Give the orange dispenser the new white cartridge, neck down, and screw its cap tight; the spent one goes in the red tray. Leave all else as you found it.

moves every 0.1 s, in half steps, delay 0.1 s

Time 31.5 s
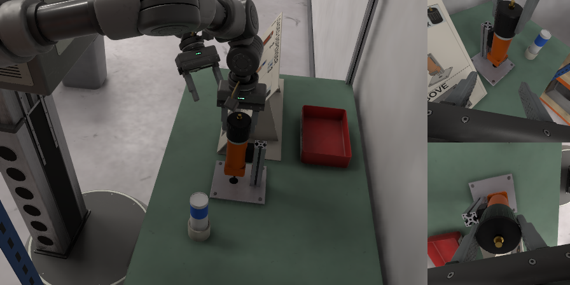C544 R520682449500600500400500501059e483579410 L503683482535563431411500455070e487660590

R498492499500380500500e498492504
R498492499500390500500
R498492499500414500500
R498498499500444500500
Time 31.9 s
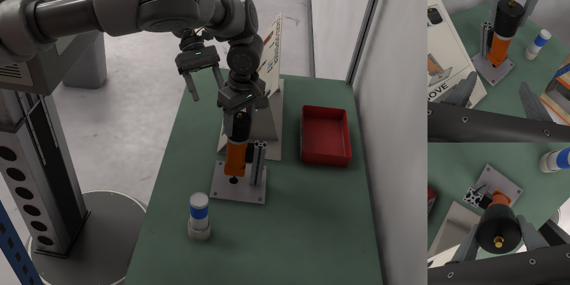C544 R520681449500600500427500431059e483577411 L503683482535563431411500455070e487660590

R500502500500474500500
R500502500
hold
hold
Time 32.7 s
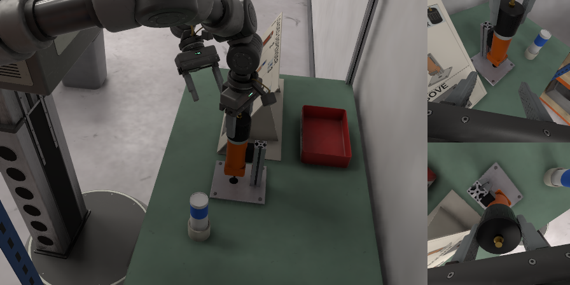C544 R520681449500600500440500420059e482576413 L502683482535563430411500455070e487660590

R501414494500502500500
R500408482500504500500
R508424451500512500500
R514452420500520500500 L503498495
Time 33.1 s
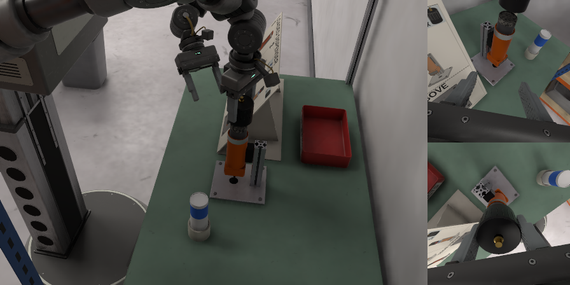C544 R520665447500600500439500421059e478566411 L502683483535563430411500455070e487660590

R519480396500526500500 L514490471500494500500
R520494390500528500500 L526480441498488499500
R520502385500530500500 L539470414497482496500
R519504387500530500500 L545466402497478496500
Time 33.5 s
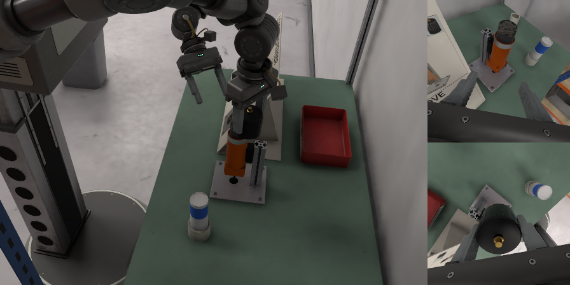C544 R524661427500600500426500433059e474563399 L506680475538562432413499451070e491659583

R518502389500528500500 L549472399499478497500
R519502391500528500500 L549484404498482499500
R516502397500526500500e492526452 L546508418498488499500
R515502409498524499500e495526460 L543528434
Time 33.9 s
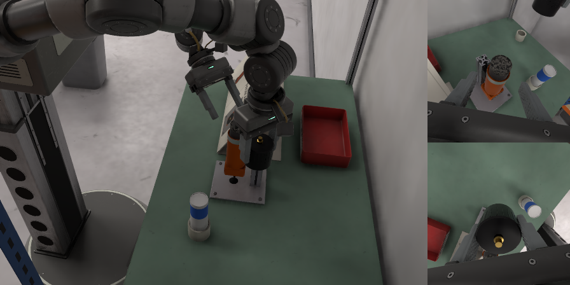C544 R528662405500600501414500448059e472566388 L515676456548561437420500440070e500655559

R511502430498518499500 L536536453
R509500453498512499500 L528530469
R505500476 L515518487
R502498492500504500500
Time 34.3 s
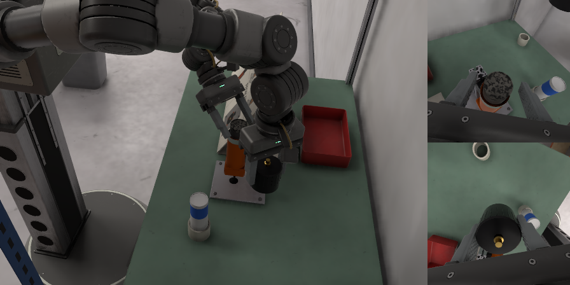C544 R530663392500600500409500458059e471570382 L522682447549561437421500438070e497660552

hold
hold
L500500500
hold
L500500500500500500460
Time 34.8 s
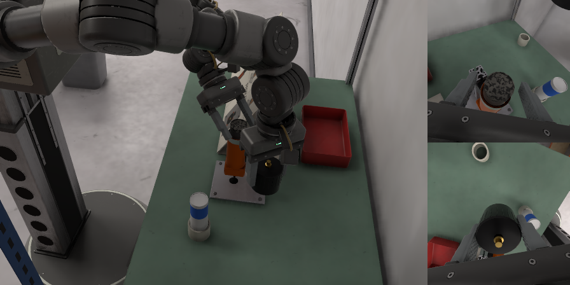C544 R530663392500600500409500459059e471570382 L522683447549560437421500439070e497661553

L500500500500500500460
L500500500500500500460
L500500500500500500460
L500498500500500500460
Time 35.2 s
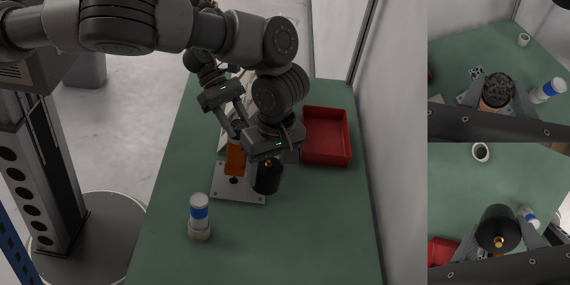C544 R530663392500600500409500459059e471570382 L522683447549560437421500439042e497661553

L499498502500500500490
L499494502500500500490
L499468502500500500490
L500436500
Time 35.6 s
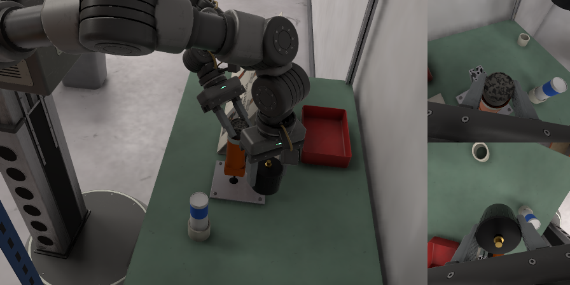C544 R530663392500600500409500459059e471570382 L522682447549560437421500439042e497661553

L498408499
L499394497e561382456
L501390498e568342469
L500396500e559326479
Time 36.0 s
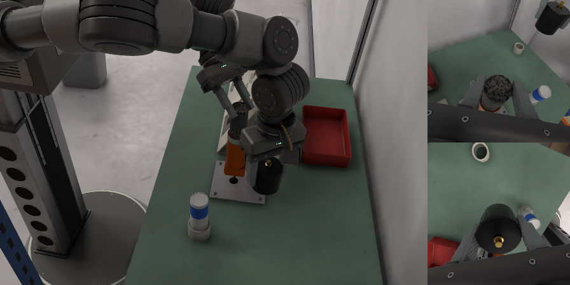C544 R530663392500600500409500459059e471570382 L522664447549560437421500439042e504649547

L499418502e537354491
L499442502e521392499
L499470502
L500486500500500500500
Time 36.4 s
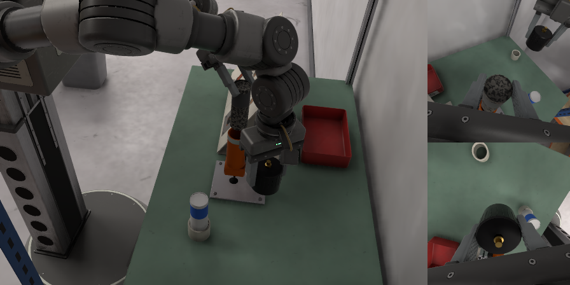C544 R530662392500600500409500459059e471570382 L522650447549560437421500438042e513621545

hold
hold
hold
B503500499
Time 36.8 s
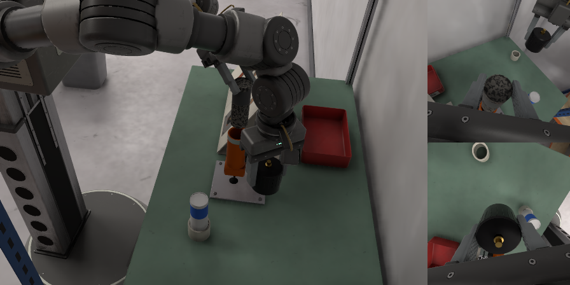C544 R530663392500600500409500459059e471570382 L522649447549560437421500438042e514618544

B513500496
B527500492
B540499486
B550499482
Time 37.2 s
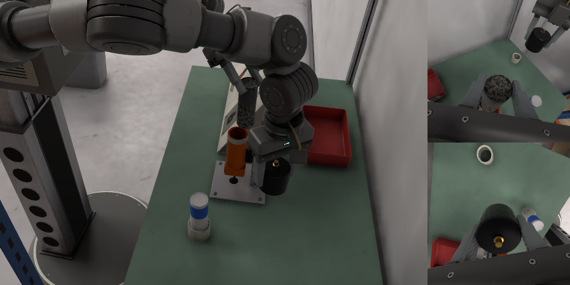C544 R534661391501600500409501460059e476570380 L526648445549560437421500439042e519618543

B557499481
B559499482
B557499482
B551499484
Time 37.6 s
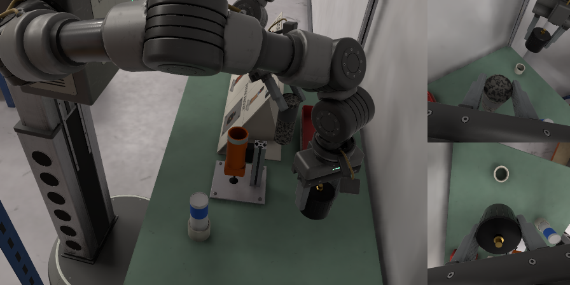C544 R555663376500600501406500465059e493570371 L550649431545561434418500443042e544618531

B543499487
B531499491
B516499496
hold
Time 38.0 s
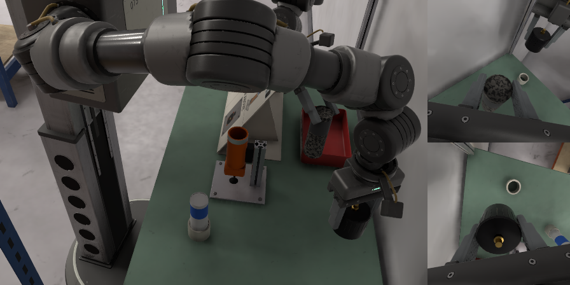C544 R567663367500600501405500468059e506570363 L565650422542561433416499446042e563618521

hold
hold
hold
hold
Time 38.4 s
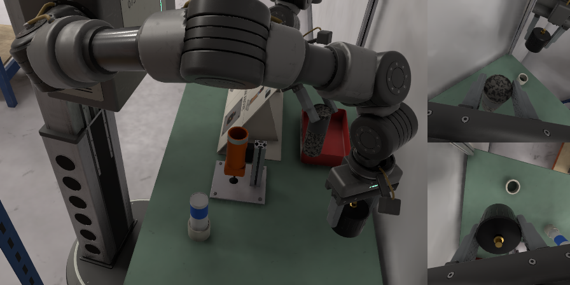C544 R566662368501600500405501468059e506570363 L563648423543560433416500446042e565618520

hold
hold
hold
hold
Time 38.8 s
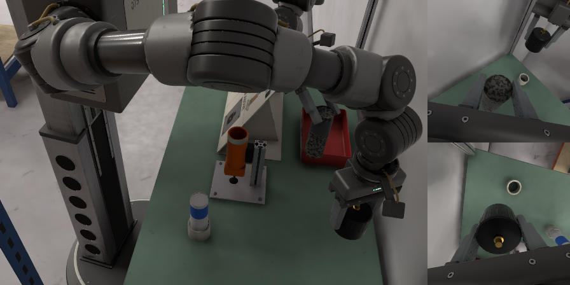C544 R567663367500600501405500468059e507570363 L564649422543561433416500446042e564618521

hold
L504502502502500501500 B500500500
L511510514509504504500e507482519
L519520529519510507500e509464533
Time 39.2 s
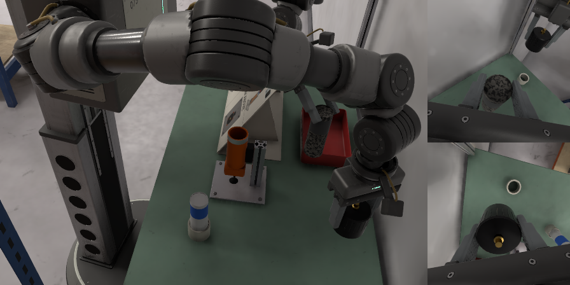C544 R567663368500600500405500468059e507570363 L564649423543561433416500446042e564618521

L527530546529514509500e510442543
L533536556534516512500e510434540
L538538560536518513500e506438534
L539542561538518514500e501454525
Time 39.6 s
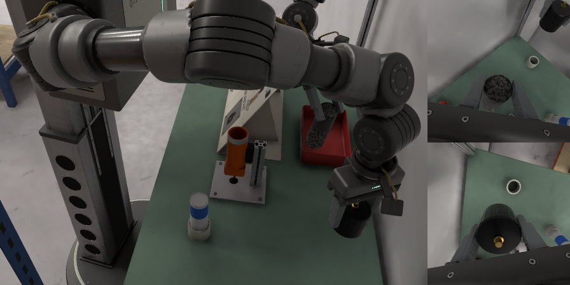C544 R567662368500600500405500468059e507570363 L570655432532576443411504455042e566608528

L538544565538518514500e499458515
L538550574538518514500e499468515
L538560583536518513500e499484515
L537568589537518511500e500490513
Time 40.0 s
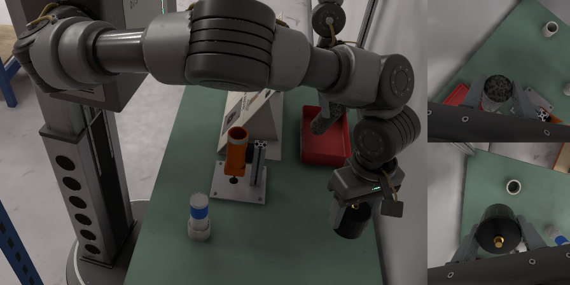C544 R567663367500600500405500468059e507570363 L577665445518590461405505468042e566600532

L535578594535516510500e500496509
L534580596531514510500e500504509
L529582596529512509500e500504509
L526580594527512509500e500506504
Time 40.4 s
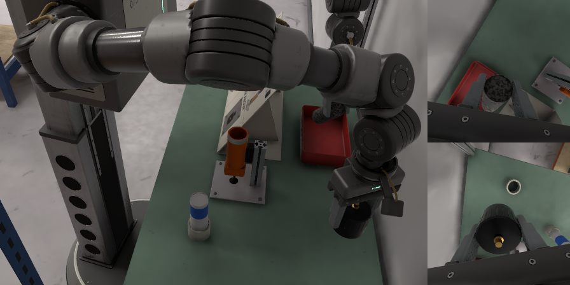C544 R567663367500600500405500468059e507570363 L584680463508598480402503479042e566600534

L526578590525512508500e501512503
L525572583522510506500
L518556564517508506500
L511538545513506504500
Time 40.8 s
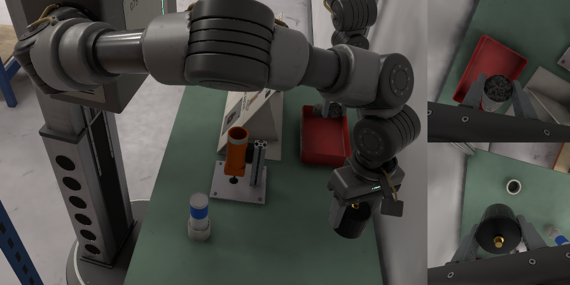C544 R567663368500600500405500468059e506570363 L589695480502600496401501487042e566602535

L504520524
hold
hold
hold
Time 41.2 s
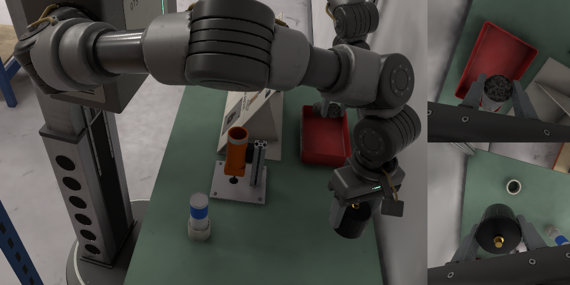C544 R567663367500600500405500468059e507570363 L590699485500600500401500489042e566605535

hold
L500526500
L502552501
L501572498
L502572496
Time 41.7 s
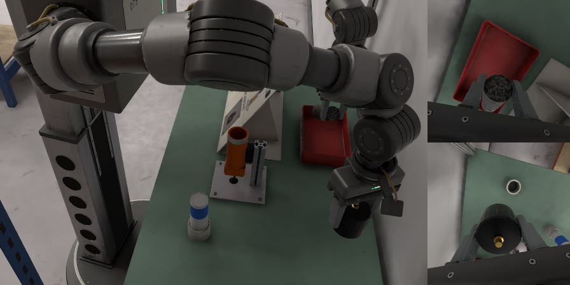C544 R567663368500600500405500468059e507570363 L590704485500600500401500489042e566608534

L501564489
L502552483
L501544479
L501546480
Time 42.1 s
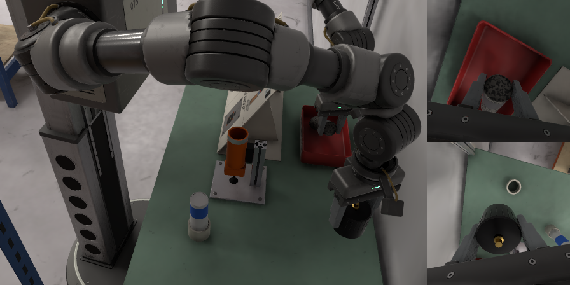C544 R567662368500600500405500468059e507570363 L590716483500600500401500489042e566616529

L502546483
L502548486
L503544490
L501536494
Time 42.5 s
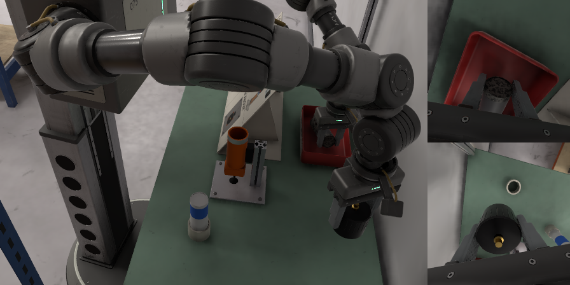C544 R567663367500600500405500468059e506570363 L591725479500600501401500489042e564623523

L499522497
hold
L500502500
hold
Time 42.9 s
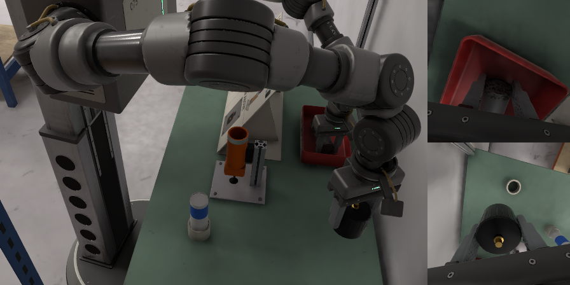C544 R567663367500600500405500468059e507570363 L591730478500600501401500489041e563626521

hold
L500498500500500500515
L500492500
L501466498
L500436500
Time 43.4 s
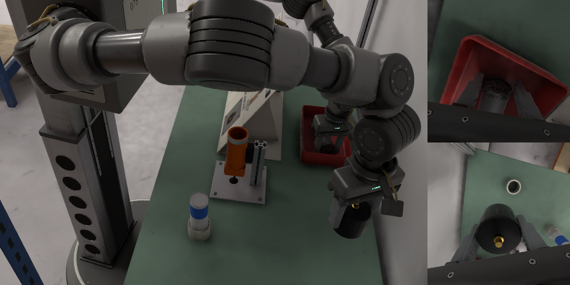C544 R567663368500600500405500468059e507570363 L591729478500600501401500489056e563626521

L500404500
L499386502
L497376496497500501500
L494376490496500500500
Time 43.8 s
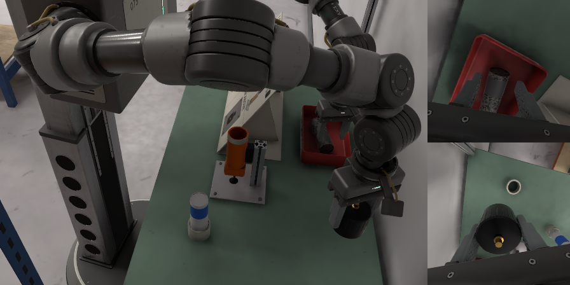C544 R567663368500600500405500468059e507570363 L591716478500600500401500489056e565615526

L483380476490498497500
L471390459484496497500
L456404439474492494500
L446420423468490493500
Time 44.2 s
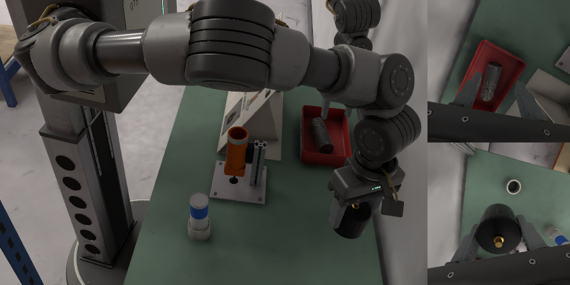C544 R567663367500600500405500468059e507570363 L588690474502600494401502488056e566601532

L438432412461490493500e499484526
L436440407460490492500
L436444407460488492500
L435446409460488492500
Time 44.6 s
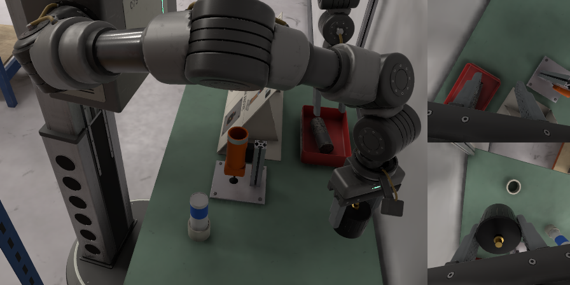C544 R567662368500600500405500468059e507570363 L578677460508596474402503481056e566597537

L438446412460490490500
L443450419464492492500
L455460436472492493500
L468472456480494495500
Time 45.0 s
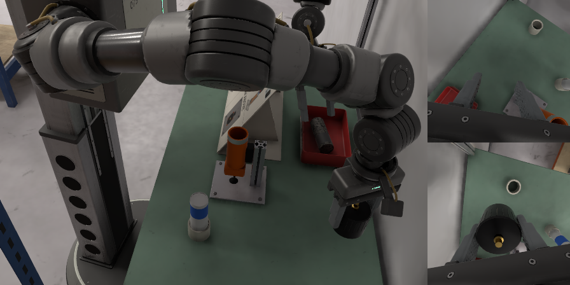C544 R567663368500600500405500468059e507570363 L566666442517585451404504473056e566599535

L484484479488498497500
L495494493
hold
hold
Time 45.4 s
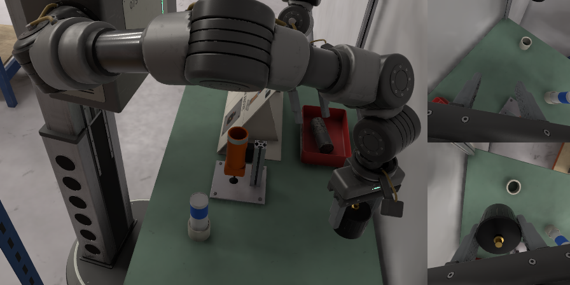C544 R567663367500600500405500468059e507570363 L561661434522578441405503469056e566599533

hold
B497500501
B486500504
B472500509
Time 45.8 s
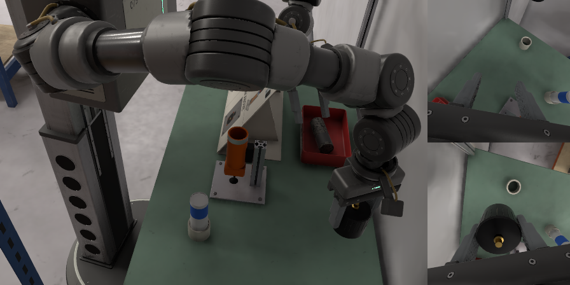C544 R567663368500600500405500468059e506570363 L561661435522578441405503469056e566599533

B458500513
B449499515
B441499518
B440499518
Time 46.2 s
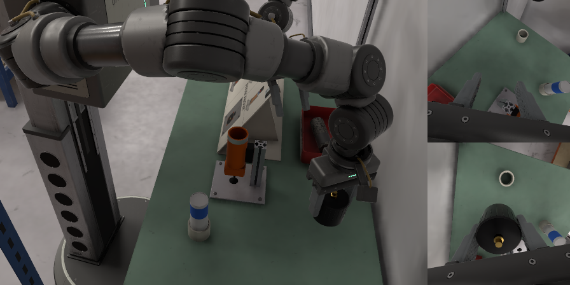C544 R556663377500600501406500465059e495570370 L548662443523578442406503466056e548599542

B441499517
B448499515
B460500512
B473500508
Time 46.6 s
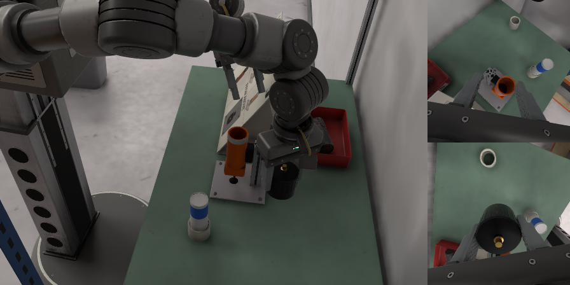C544 R536662390501600500408501460059e477570380 L524661456527578443408504461056e521600554

B488500504
hold
hold
hold
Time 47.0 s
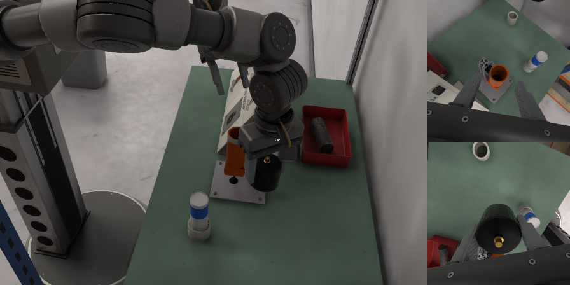C544 R530662393501600500409501459059e471570382 L517661459528578444408504460056e513599558

hold
hold
hold
hold
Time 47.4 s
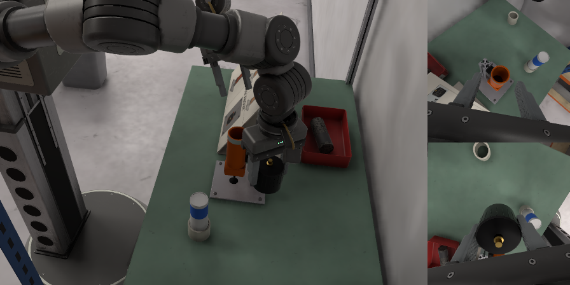C544 R531662393500600500409500459059e472570382 L518661459527578444408503460056e513599558

hold
hold
hold
L482512478495498497512
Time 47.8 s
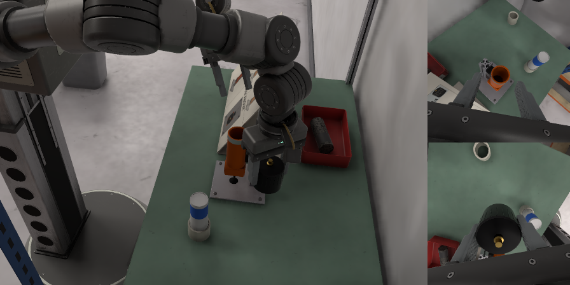C544 R531663393500600500409500459059e472570382 L518661459527578444408503460056e513600558

L465528452488496497500
L451546427483496494500
L447552417479494492500
L441558414479494492500
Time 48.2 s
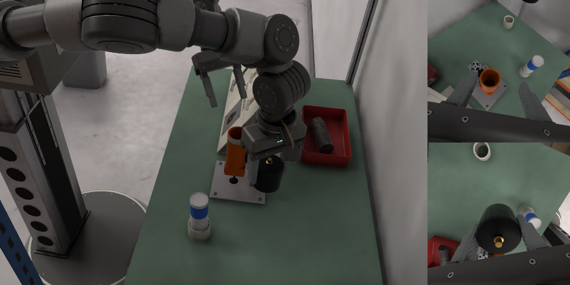C544 R531662393500600500409500459059e472570382 L513666451530574439409503458068e514606551

L439562415481494493500
L440564418483496494500e477594431
L442568421485496495500e470592437
L447566426487496496500e468582442
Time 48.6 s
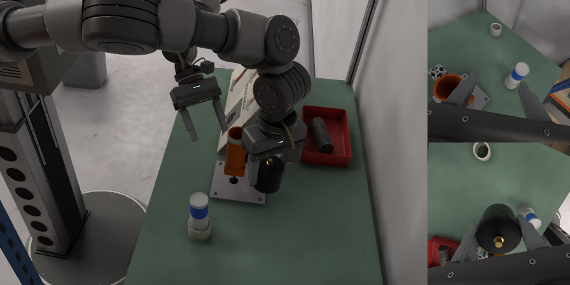C544 R531663393500600500409500459059e472570382 L501678434535564432411501455068e511624536

L452562433489496495500
L461548448493498497500
L473534465495500497500
L486516482
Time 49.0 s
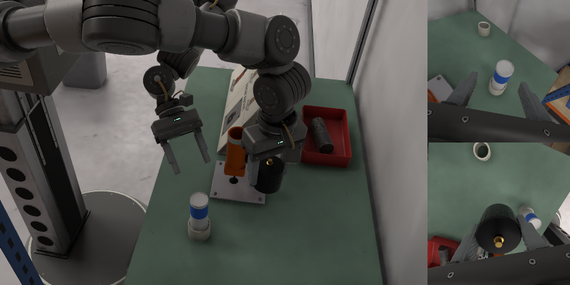C544 R531663393500600500409500459059e472570382 L493689422539559429412500452068e505638525

L496506494
hold
hold
hold
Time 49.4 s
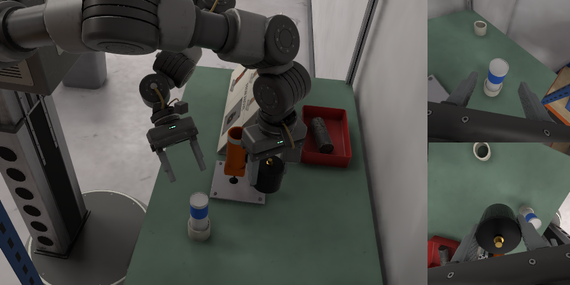C544 R531663393500600500409500459059e472570382 L490692419539557428412500453068e504639523

L510516480
L522532459
L529544445
L530544443
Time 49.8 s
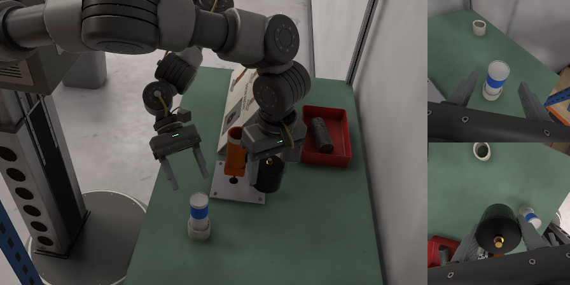C544 R531662393500600500409500459059e472570382 L493696414539557428412500453068e503640520

L524538450
L520528463
L511516481
hold
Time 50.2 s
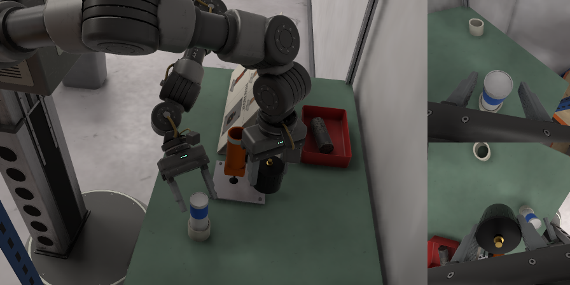C544 R531663393500600500409500459059e472570382 L498703405539557428412500453068e499642513

hold
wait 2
L500500500498500499460
L500500500498500499460
L500500500500500500460
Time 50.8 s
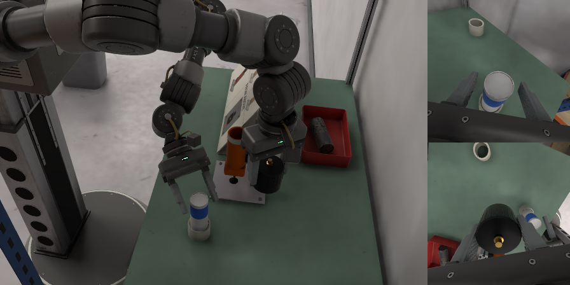C544 R531663393500600500409500459059e472570382 L498704404539557428412500453068e498642512

L500498500500500500460
L498498499500500500460
L498498499500500500490
L498482499500500500490
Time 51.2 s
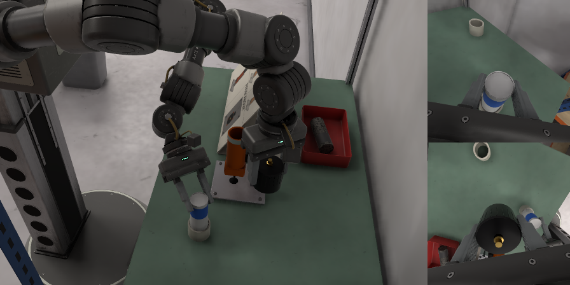C544 R531663393500600500409500459059e472570382 L498704404539557428412500453042e498642512

L500452500500500500490
L501416503
L502392505
L506380514500498500500
